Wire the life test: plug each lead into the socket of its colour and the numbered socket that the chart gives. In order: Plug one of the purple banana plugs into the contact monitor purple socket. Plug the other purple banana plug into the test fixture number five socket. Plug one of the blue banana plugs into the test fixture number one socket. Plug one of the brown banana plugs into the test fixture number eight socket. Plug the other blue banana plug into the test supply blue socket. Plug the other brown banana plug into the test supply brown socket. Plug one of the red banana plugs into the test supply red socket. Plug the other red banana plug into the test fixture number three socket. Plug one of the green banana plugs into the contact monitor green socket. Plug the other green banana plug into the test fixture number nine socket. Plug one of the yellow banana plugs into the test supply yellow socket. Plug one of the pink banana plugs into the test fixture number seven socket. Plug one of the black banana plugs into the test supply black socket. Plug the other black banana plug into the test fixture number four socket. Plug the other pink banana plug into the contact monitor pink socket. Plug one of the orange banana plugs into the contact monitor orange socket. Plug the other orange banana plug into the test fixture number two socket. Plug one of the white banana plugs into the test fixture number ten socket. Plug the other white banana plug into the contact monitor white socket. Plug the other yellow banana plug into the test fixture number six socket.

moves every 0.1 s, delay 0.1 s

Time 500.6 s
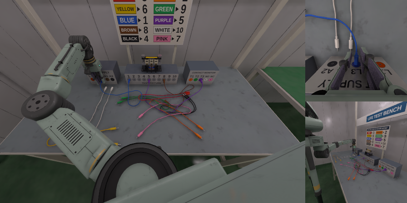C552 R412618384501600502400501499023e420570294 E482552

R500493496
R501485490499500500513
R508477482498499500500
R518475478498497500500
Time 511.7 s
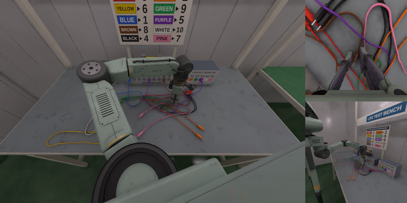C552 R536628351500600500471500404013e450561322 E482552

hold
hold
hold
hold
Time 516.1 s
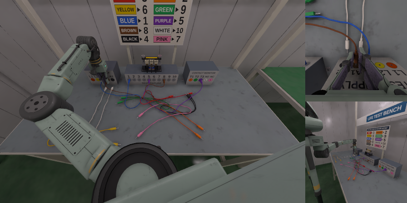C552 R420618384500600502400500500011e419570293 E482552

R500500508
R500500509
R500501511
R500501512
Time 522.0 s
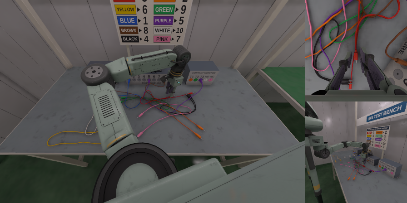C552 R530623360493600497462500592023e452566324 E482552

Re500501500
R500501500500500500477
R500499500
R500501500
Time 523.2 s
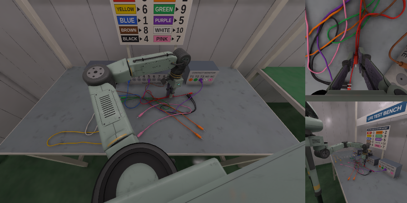C552 R529623360493600497460500592011e451566324 E482552

R474469505502475497500e479484483
R463482507501466498500e475489480
R457490509500460498500e472493477
R455493509501458499500e473494476
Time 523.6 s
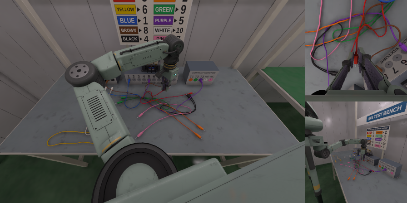C552 R517611362498600498427500568011e440559315 E482552

R453494509501459500500e474495475
R451495509501461500500e476493474
R446497509501465500500e476495472
R441498507501472500500e476497470
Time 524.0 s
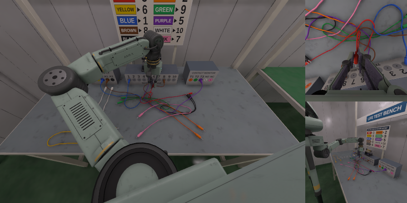C552 R499608366500600499402500521011e432557306 E482552

R436500505500479500500e476501469
R434501504500484501500e478504470
R431502503500486501500e481504472
R431502503500487501500e484503474
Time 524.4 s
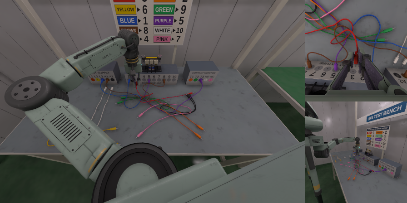C552 R473608368501600500401501487011e422558293 E482552

R433502503500488501500e488503479
R432502504500489501500e490503480
R430501504501492501500e492503484
R432501503e494503487
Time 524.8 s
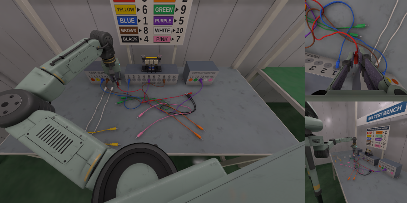C552 R443609369501600500405501469011e416559283 E482552

R431501501502505501500e494505488
R434502501503512501500e495506490
R439503502504518502500e496507495
R443505506504522502500e499508501
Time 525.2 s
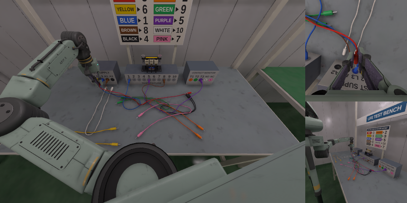C552 R414609370501600502404501474011e414561279 E482552

R457512515504518501500e503511512
R474519522503512501500e507512521
R488519523501507502500
R497514518
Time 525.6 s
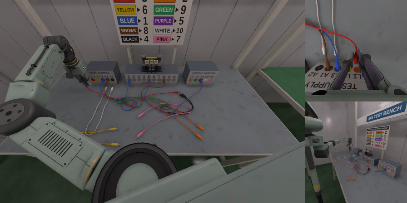C552 R395614374502600507400502498011e415566283 E482552

R501507511501501501500
R502503505
hold
hold
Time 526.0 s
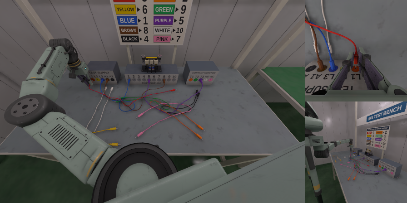C552 R394618379500600507400500500011e417568288 E482552

hold
hold
R500499500
R500498500499498500500
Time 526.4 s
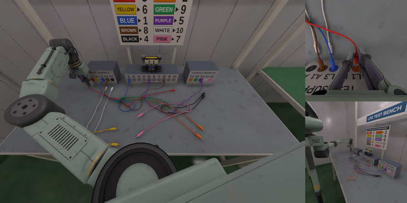C552 R394618379500600508400500500011e417568288 E482552

R501498501
R501500502
R500500503
R500500505
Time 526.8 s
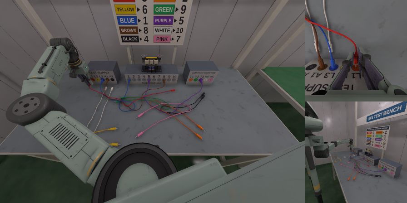C552 R394618380500600507400500498011e417568289 E482552

R500500506
R500500506
R501500506
R501500507
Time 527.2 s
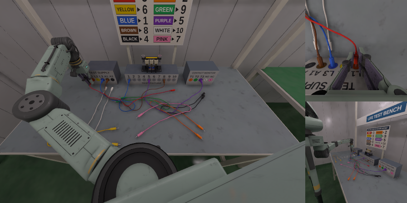C552 R394618382500600506400500498011e419568292 E482552

R501500508
R501500509501500500500
R501500509
R501500511
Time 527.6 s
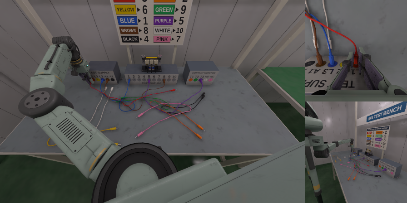C552 R394618384500600505400500498011e421568296 E482552

R501500512
R501500514
R501500513
R501500514
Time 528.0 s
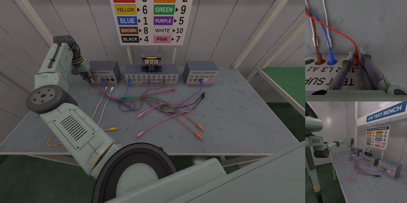C552 R394618385501600504400501498012e422568298 E482552

R501500516
R500501500500500500500
hold
hold
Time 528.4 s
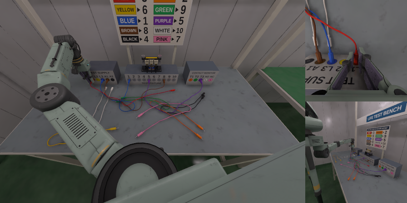C552 R394618385500600503400501498011e424568300 E482552

hold
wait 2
R500501500
R500501499
hold
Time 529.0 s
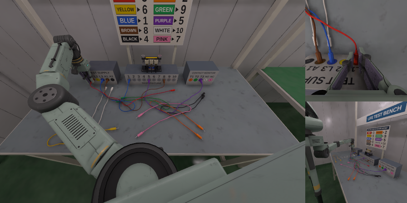C552 R394618385501600504400501498011e423568299 E482552

hold
R500501499500500500512
R500501500
hold
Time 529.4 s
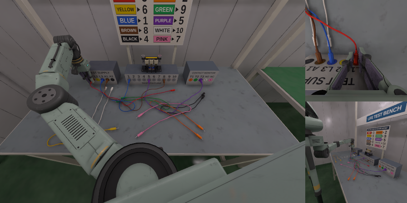C552 R394618385501600504400501498015e423568298 E482552

hold
hold
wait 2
R500493495499500501500
R501486490498500501513
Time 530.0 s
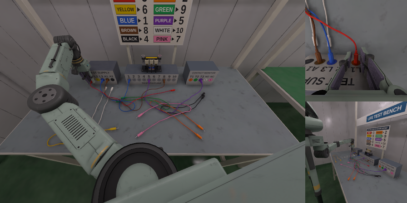C552 R394617385500600503400500498023e423567298 E482552

R508478485498503500500
R519476482497506500500
R537483486498510500500e490490481
R552493494499514499500e494492486
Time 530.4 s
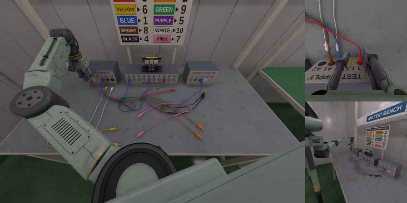C552 R402608378499600500400499506036e419563291 E482552

R561499497499517499500
R565501498499518499500
R567500498500518499500
R567501499500519499500e504499508
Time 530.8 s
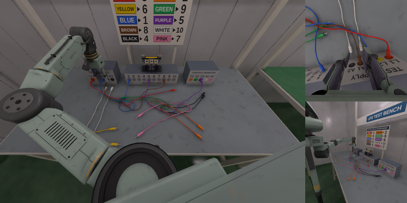C552 R429608377499600500405499531036e418563289 E482552

R565501499499518499500e507498512
R565501499499518499500e509500515
R565502499500518499500e511502518
R565501498500518499500e514500521
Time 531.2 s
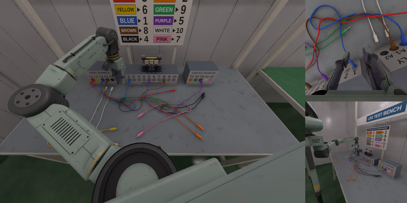C552 R453609377499600500415500552036e420562293 E482552

R566501498500518499500e517501524
R565500499500519500500e521499527
R564501499500518500500e523499527
R564500498500518499500e525499527
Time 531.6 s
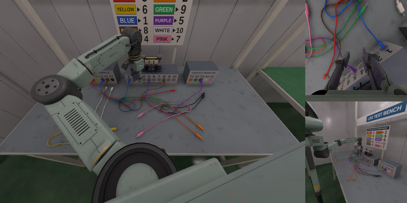C552 R481609376499600500433499574036e427562303 E482552

R564501498500518499500e529499528
R564500498500518499500e533499529
R565501498500518500500e536501529
R562501498500517500500e539501528
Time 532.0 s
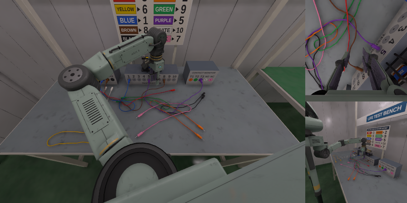C552 R509609376500600500455500589036e440561315 E482552

R558508498500516499500e537503524
R550514499500514499500e532506519
R532517500500509499500
R515517500500504499500
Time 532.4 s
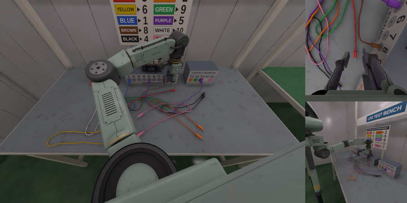C552 R532613375500600499476500597036e456563326 E482552

R503511500
hold
hold
R500500500
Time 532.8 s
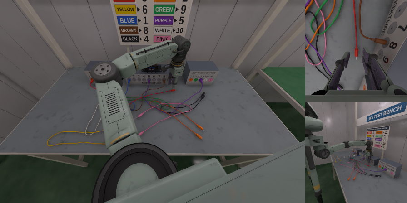C552 R534617375500600500477500597036e458565328 E482552

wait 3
R500505500500500500490
R500512500
R500521500
R499526501
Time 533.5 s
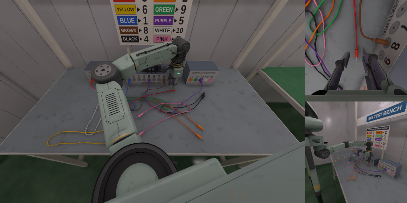C552 R534620375500600499477501597036e458568328 E482552

R499522500e498509500
R500515500501500500466e499504500
R500507500
R500503500
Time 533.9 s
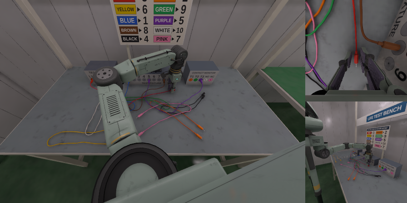C552 R534628375500600500477500597020e457571328 E482552

hold
hold
R500493500
R500482500
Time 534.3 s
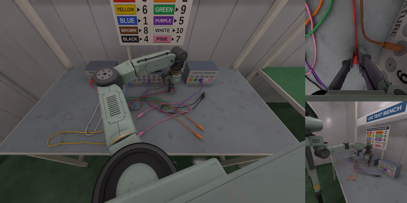C552 R534629375500600500477500597011e457571328 E482552

R496466498500496500500
R490455496500491501500e495475494
R479454491499482500500e486471488
R469460487499474500500
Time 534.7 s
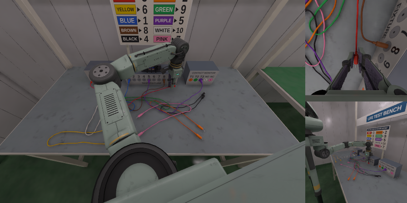C552 R532616374500600501471499596011e456565326 E482552

R461466484499469500500
R459472483499467500500
R456476485500466500500e469484472
R454479487500467500500e469485469
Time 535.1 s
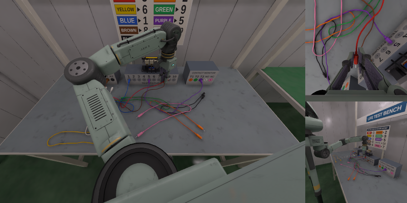C552 R517601368500600500434500575011e444556317 E482552

R451483489499469500500e471487468
R448488491499469500500e472491467
R446493494499469501500e474493467
R449499497499472501500e478497470
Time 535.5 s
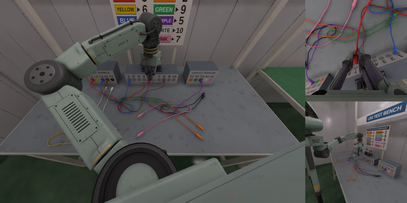C552 R496593363500600501407500536011e431551303 E482552

R458512504500478500500e484504480
R471526511500484500500e490512492
R485539520500491501500e498516505
R496544526
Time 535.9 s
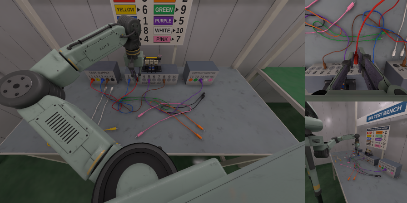C552 R477600365500600500400500500011e424555295 E482552

R501540528
R501532526
R501523522
R501515516
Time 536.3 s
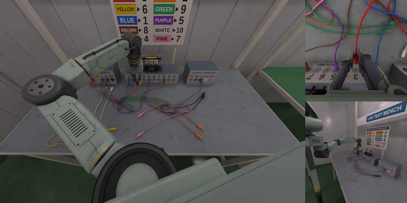C552 R477614375500600499400500499011e426561301 E482552

R501507508
hold
hold
R500499500
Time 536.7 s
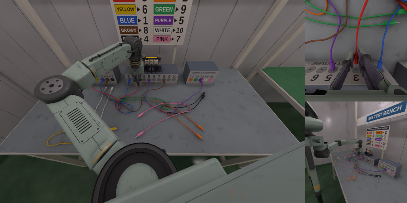C552 R477618379500600500400500500011e428563304 E482552

hold
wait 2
R500500501
R500499504500499500500
R500499506501498499500
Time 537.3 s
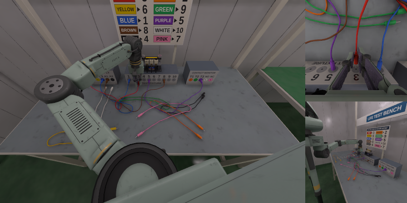C552 R477618380500600500400500499011e428563304 E482552

R500500506e502497502
R500500505
R500499506
R500500507
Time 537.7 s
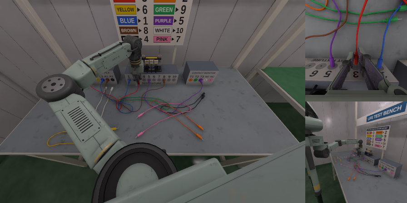C552 R477618382500600500400500498011e429563305 E482552

R500500507
R500500507
R500500507
R500500509
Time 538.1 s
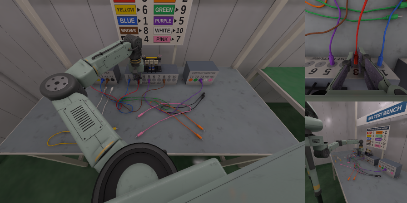C552 R477618384500600500400500498011e430563307 E482552

R500500511
R500500512
R500500511
R500500513
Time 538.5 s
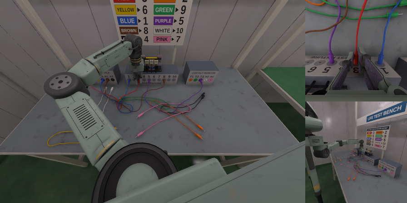C552 R477618386500600498400500498012e432564309 E482552

R500500514
R500501501501500500500
R500500500503500500500
R500500500502500500500
